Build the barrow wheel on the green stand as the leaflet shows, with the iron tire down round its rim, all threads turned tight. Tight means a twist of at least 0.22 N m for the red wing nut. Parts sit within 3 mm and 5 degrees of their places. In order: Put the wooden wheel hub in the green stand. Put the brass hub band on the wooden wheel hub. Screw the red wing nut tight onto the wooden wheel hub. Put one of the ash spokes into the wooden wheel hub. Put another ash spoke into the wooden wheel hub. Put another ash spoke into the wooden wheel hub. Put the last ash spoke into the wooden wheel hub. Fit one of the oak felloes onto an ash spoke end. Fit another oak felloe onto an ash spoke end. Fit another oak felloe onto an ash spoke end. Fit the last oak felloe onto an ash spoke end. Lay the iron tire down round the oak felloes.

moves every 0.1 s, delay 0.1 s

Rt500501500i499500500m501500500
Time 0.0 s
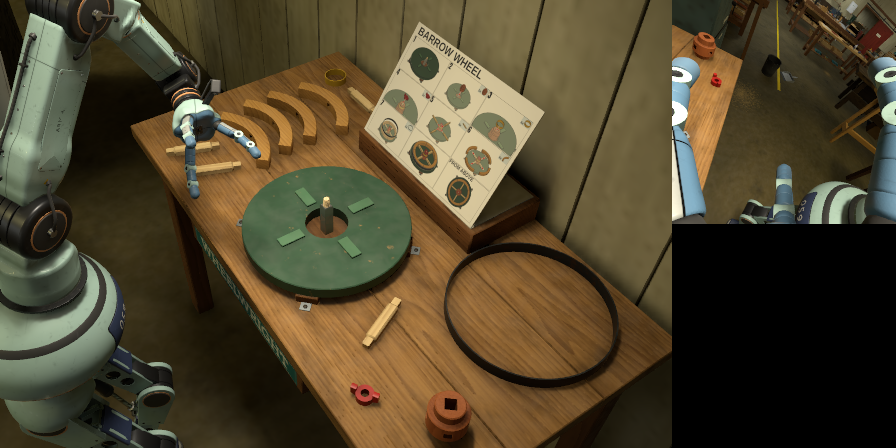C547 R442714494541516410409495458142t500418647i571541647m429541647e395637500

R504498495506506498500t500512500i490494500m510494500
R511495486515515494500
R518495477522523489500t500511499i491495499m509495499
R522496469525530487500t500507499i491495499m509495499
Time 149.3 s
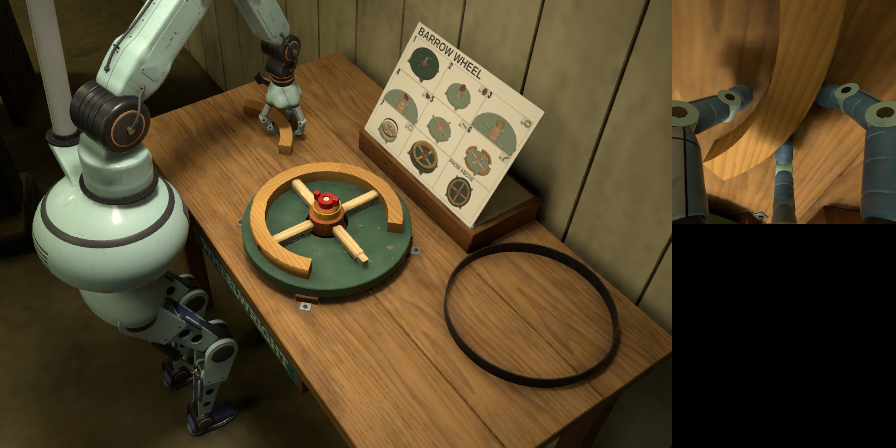C547 R466795622500600500593500537061t500461647i533520647m467519646e436659586

Rt500505500i496497500
Rt500505500i495497500m504498500
Rt500505500i495498500m504498500
Rt500505500i495498500m504498500
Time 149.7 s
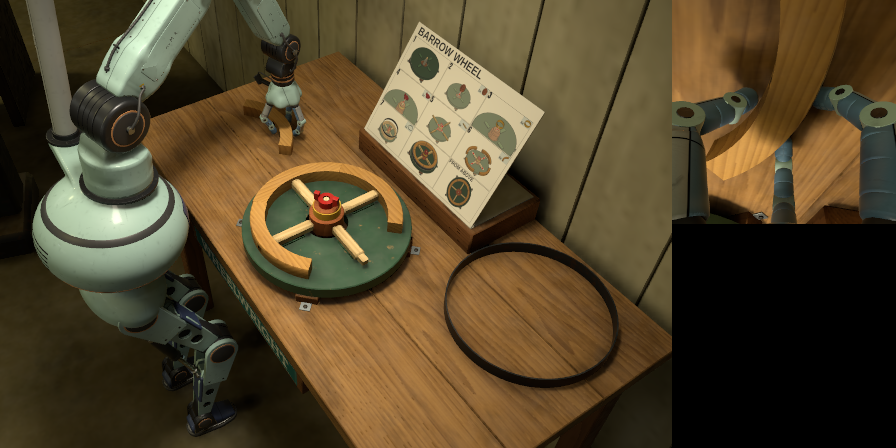C547 R466795622500600500593500537051t500467647i529516647m471517646e436659586

Rt500505500i499500500m504498500
Rt500501500i499499500m501500500
Rt500505498i494495498m505496498
Rt500509496i488492495m510493496
Rt500512496i486490494m513491495
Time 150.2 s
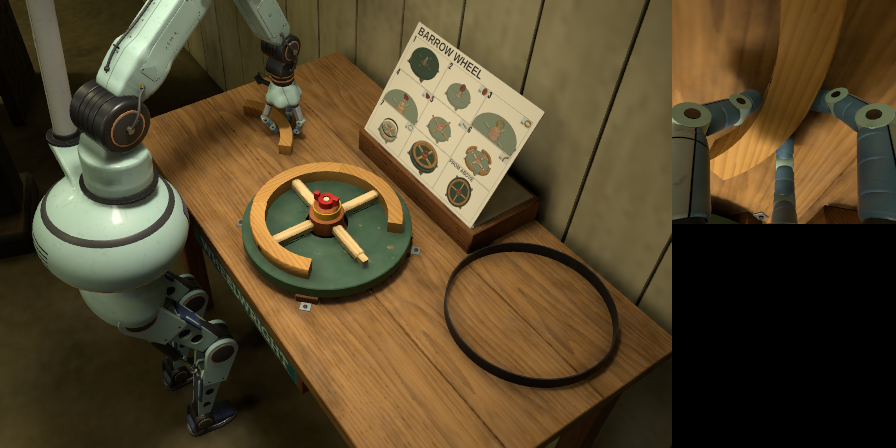C547 R466795622500600500593500537042t500471647i525515647m475515646e436659586

Rt500512496i490491495m510492496
Rt500514496m507492497
Rt500513496i496491497m505492497
Ri496490497m504491497
R500498500500501500500
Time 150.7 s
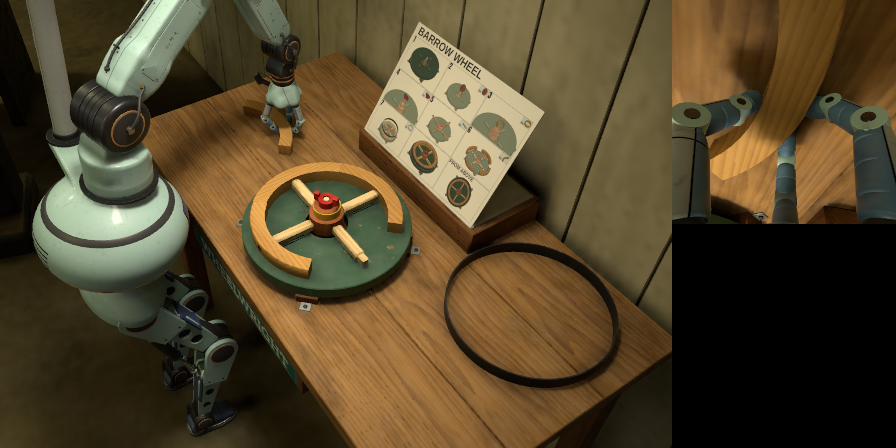C547 R466795622500600500593500537035t500471647i519514645m480514645e436659586

R500490500500502500500
R500480499500503500500t500513495i497490497m503490497
R501469497500506500500
R502461493500508500500
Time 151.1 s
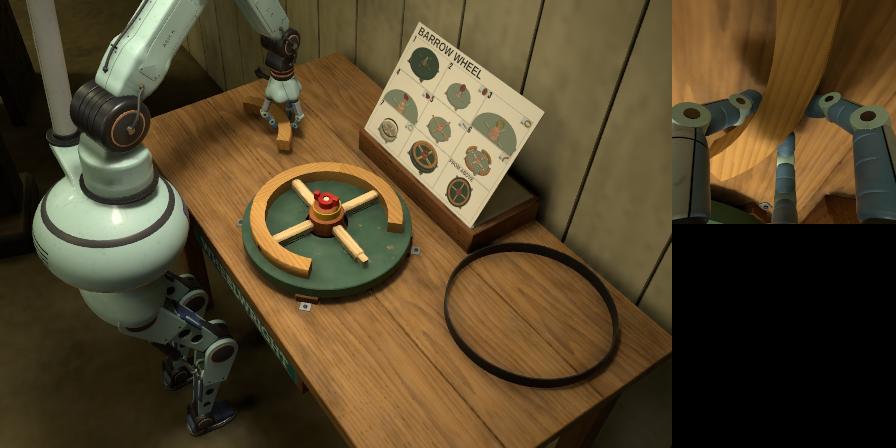C547 R466789621500600500594500533035t500470647i519513645m480513644e435656584

R505457484500510500500i497490498m501491498
R508458475500512500500
R511461469500512501500
R513465464499512501500t500515495i499490498m501491499
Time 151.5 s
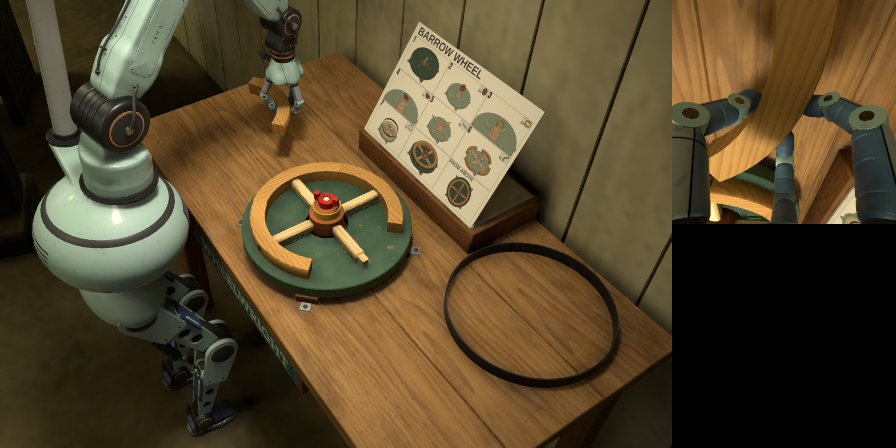C547 R469771613501600501598499517035t500469647i519513645m480512644e429644573

R514470460499512500500
R515474458500513500500
R516478455500513501500
R516481454499512500500
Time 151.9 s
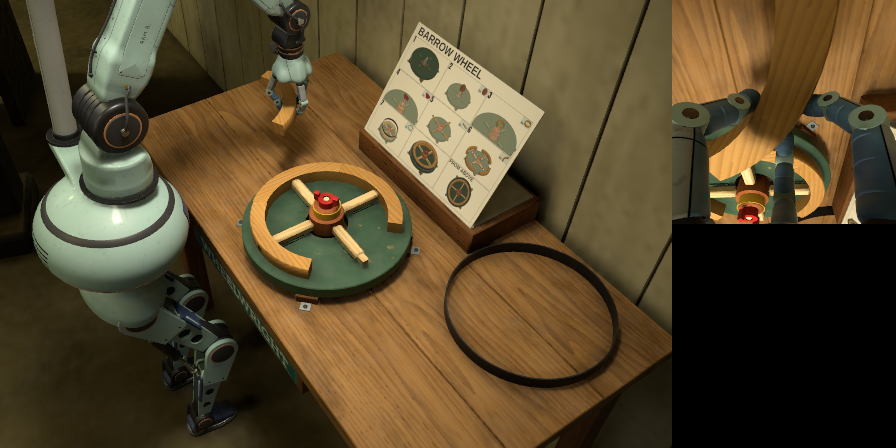C547 R475758595500600501600500498036t500469647i520512645m480512645e424635560

R517484454499512500500
R517486453499512500500
R517488452499512500500
R517490452500512500500
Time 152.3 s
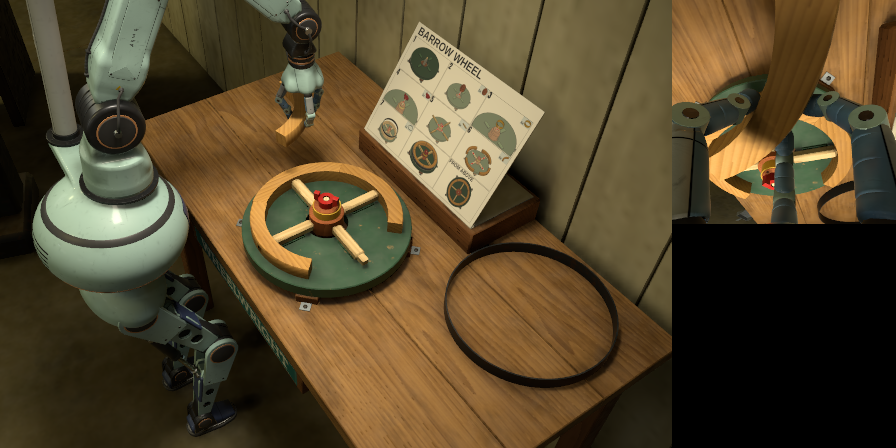C547 R482751574500600501598500480036t500469647i520512645m480512645e422631550

R517492452500512500500
R517494452499513500500
R518496451499513500500
R518498451499512500500
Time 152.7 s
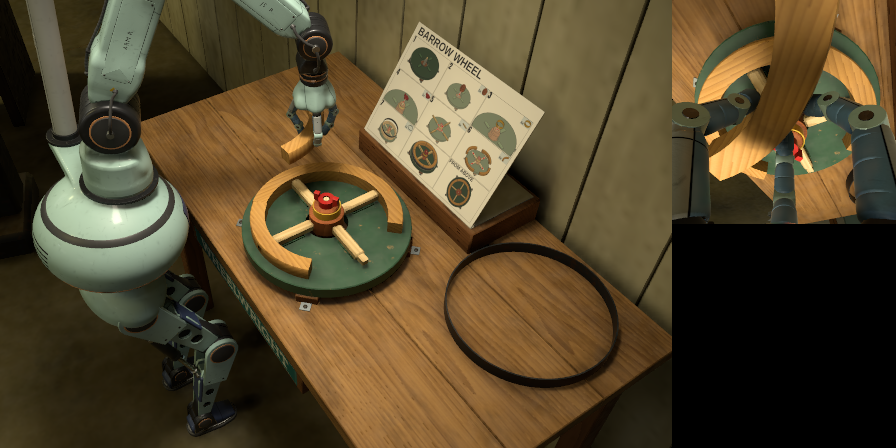C547 R489748553500600501592500461036t500469647i520512645m480512645e422630543

R518499450499512500500
R518501450499512500500
R518503451499512500500
R518505451499513500500
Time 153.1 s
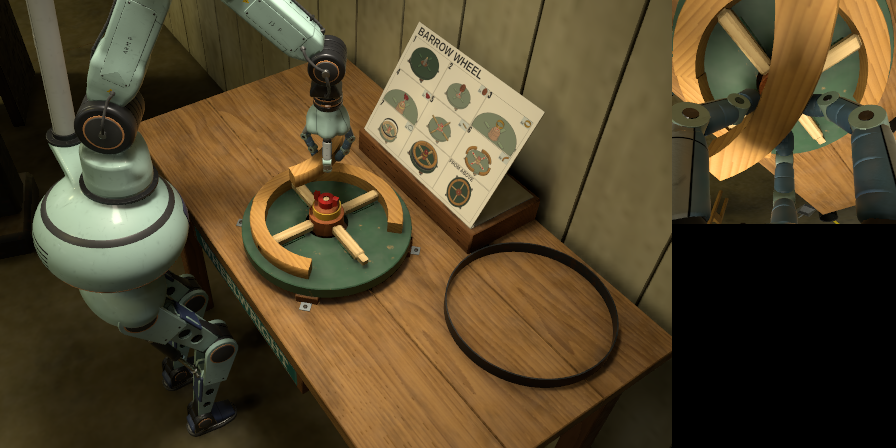C547 R497748528500600501582501443036t500469647i520512645m480512645e428632535

R517507452500512500500t500516494m500491498
R517509452500512500500
R518512452499512499500
R518515452499513499500
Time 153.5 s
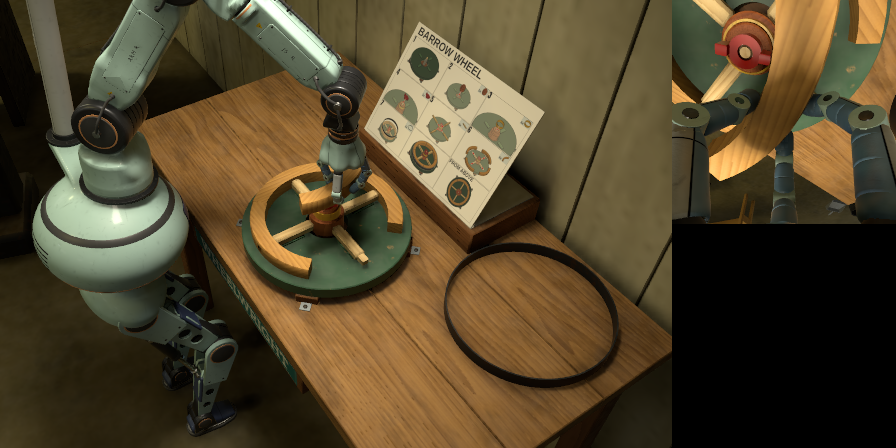C547 R504752507500600501570501428036t500469647i520512645m480512645e437637526

R516518455499513500500
R515522457499512500500
R515528459500512499500
R513533464500512499500
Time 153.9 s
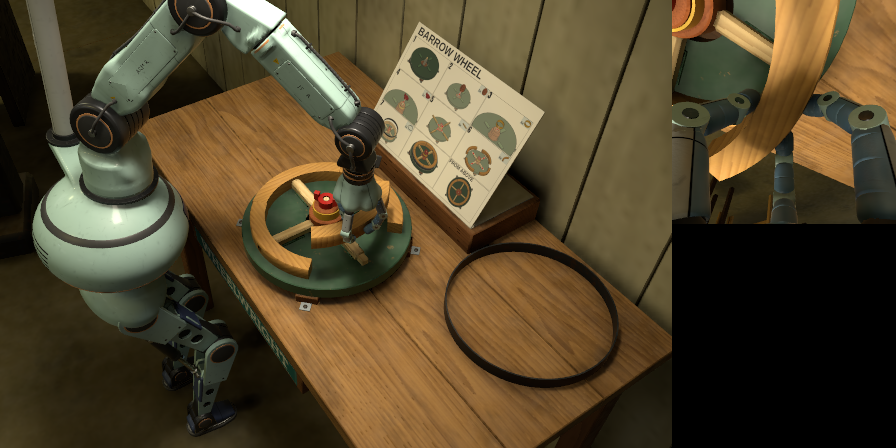C547 R510760489499600501557501418036t500469647i520512645m480512645e445644518

R509535474499512500500
R506535485499512500500
R503529493499509499500
R501521498500506499500
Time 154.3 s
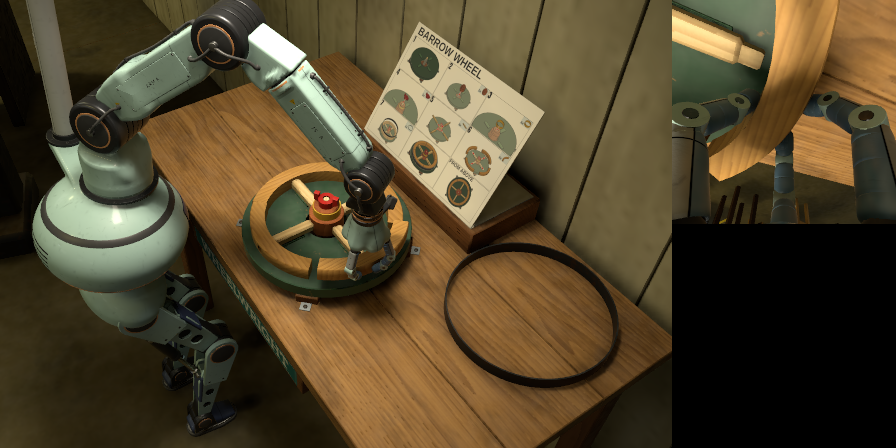C547 R514775479499600500541501409036t500469647i520512645m480512645e454655510

R500511500
R500503500500501500500
hold
R500500501500500499500
hold
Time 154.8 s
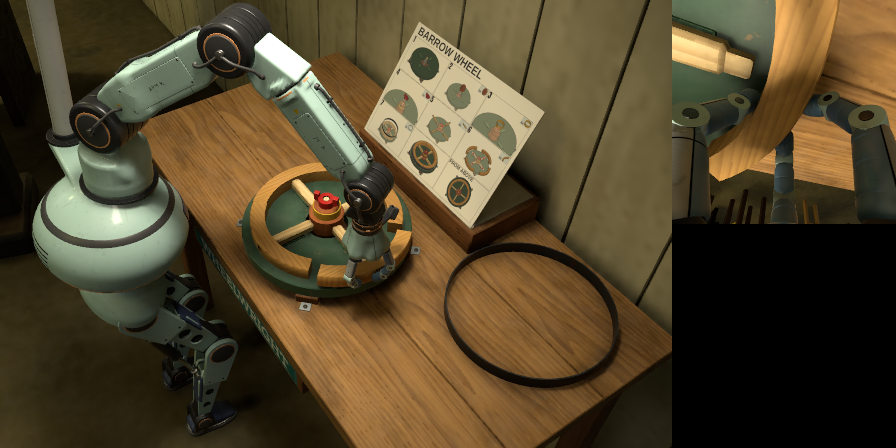C547 R514780479500600500537500407036t500469647i520512645m480512645e456658508

R500499500
hold
hold
R497504502
R495507503
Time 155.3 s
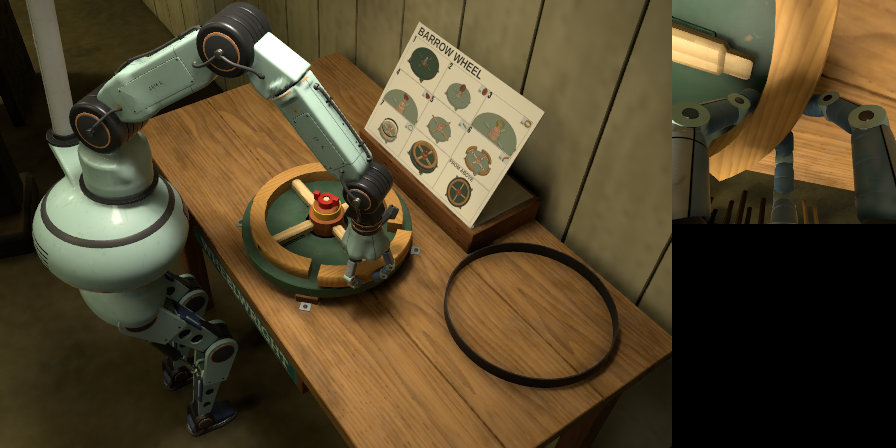C547 R514780479501600500537500407036t500469647i520512645m480512645e456658508

R495506504
R496504504
R496502505
R496501506
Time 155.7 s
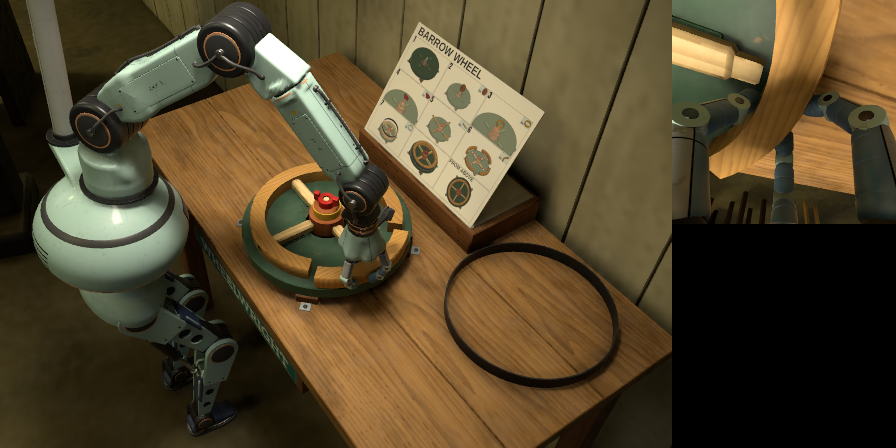C547 R512782480501600500537500407036t500469647i520512645m480512645e456658509

R496500507
R496500508
R496500509
R495500508500499500500
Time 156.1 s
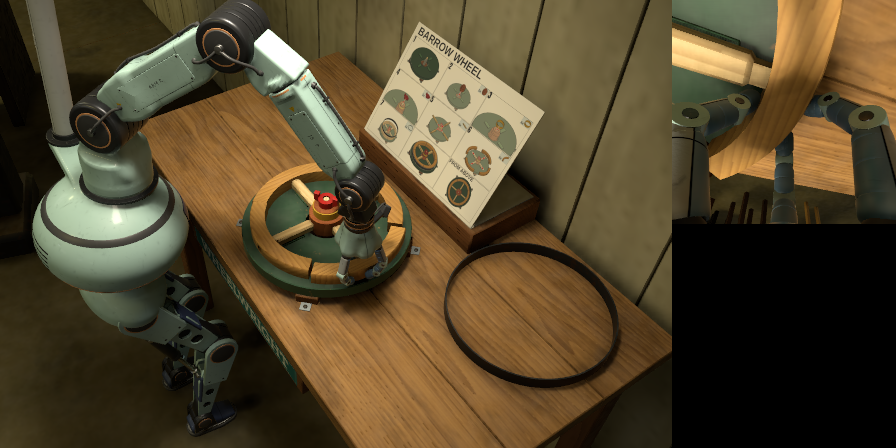C547 R510782484501600501537500407036t500470647i519513645m479512645e456656511

R497500505
hold
R500501501
hold
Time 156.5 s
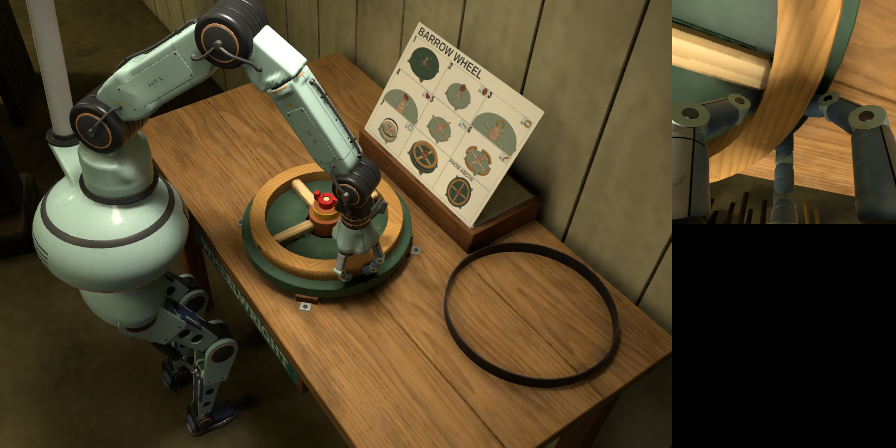C547 R509782486501600501538500407037t500469647i519514646m479513645e455656512

Rt500512496i499493499m502495499
Rt500504499i500497500m500498500
Rt500499500i501500500m499500500
Rt500496500i503501500m497501500
Rt500495500i505502500m495502500
Rt500494500i511504501m491504501
Rt500498500i512504501m490504501
Ri508502501m494502501
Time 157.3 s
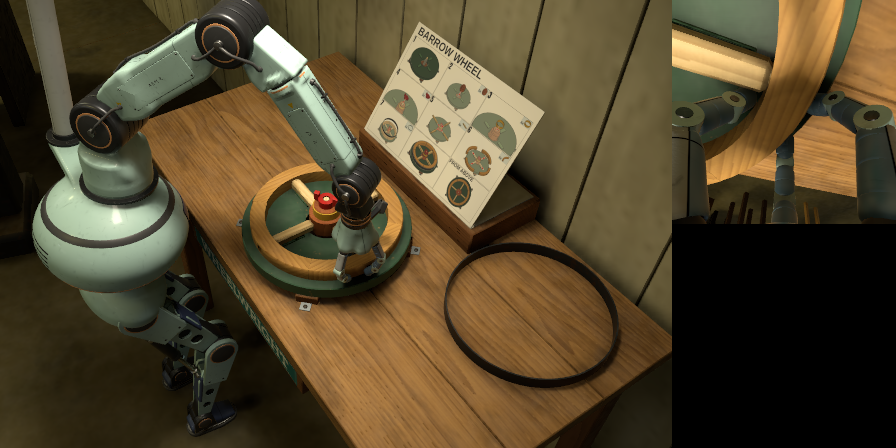C547 R509783486501600501538500407050t500463647i526517646m473516646e455656512

Ri503500500
hold
hold
R500489500499500499500
R500477500498500496500
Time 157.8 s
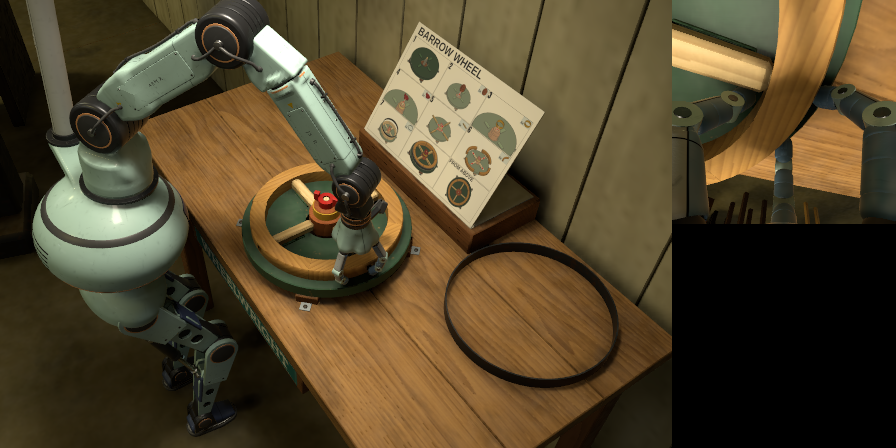C547 R509783486501600501538500407056t500464647i531518646m469518647e455656512

R502469504496500492500
R506469510493500488500
R514478519491498482500
R520489527490497478500
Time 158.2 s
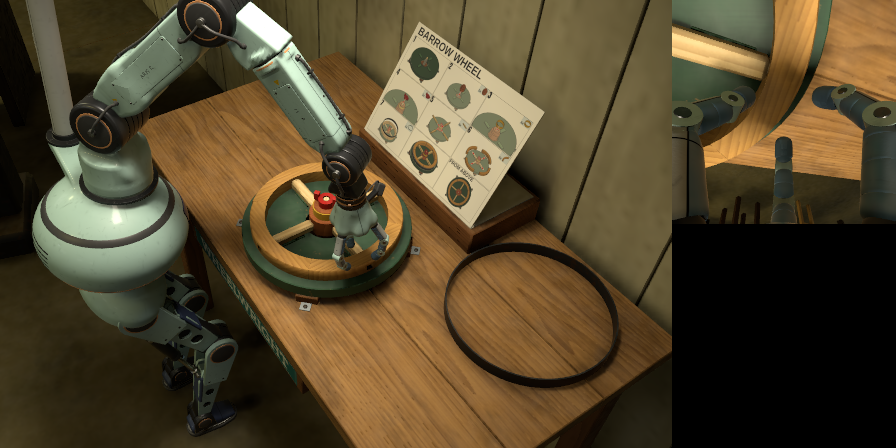C547 R511771488512599494537490408056t500464647i531518646m469518647e447646517

R523495530492496476500
R524498530494496475500
R523500529496496474500
R524502532499496474500
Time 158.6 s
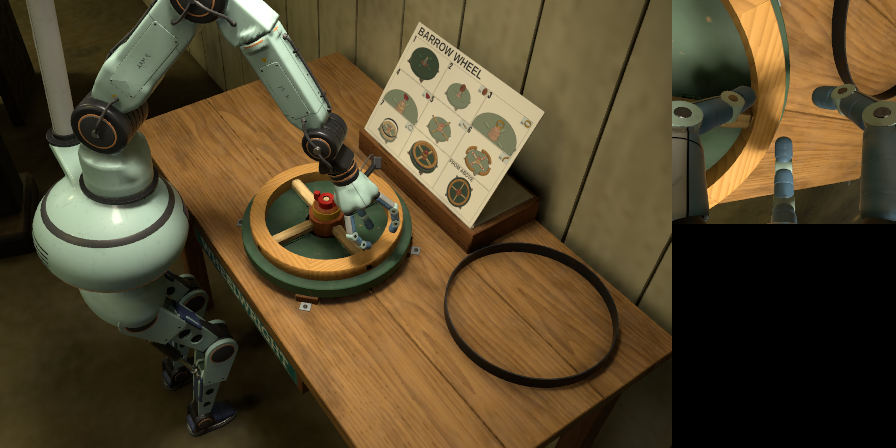C547 R521767500546587484534466413056t500464647i531518646m469518647e444642526

R525502533502496481500
R524502528503496490500
R515502517
R505501506501499499500
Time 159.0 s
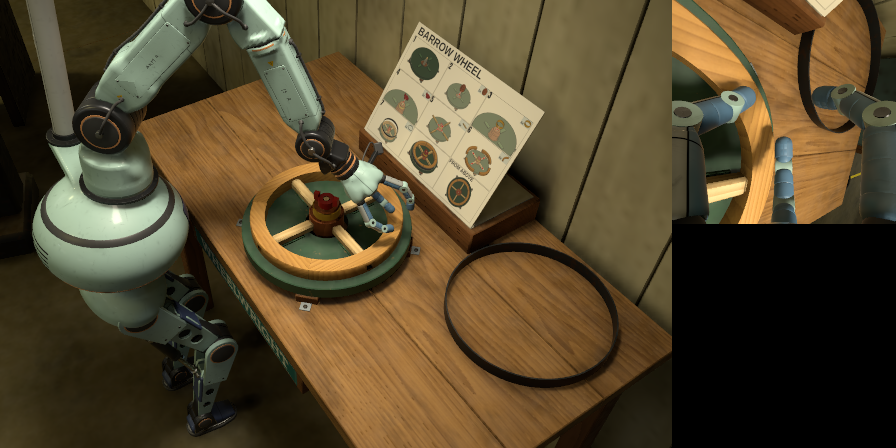C547 R533767513569572487528458414056t500464647i531518646m469518647e448646530

hold
hold
hold
hold
